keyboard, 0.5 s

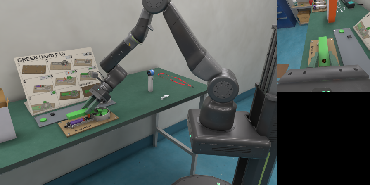R -243 471 855, -64 62 -45, -58 0 81, 33. Base. Camera 1335, 0 41 91, 100 0 0

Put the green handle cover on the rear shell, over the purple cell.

> a5 f7 s10 q1 x33
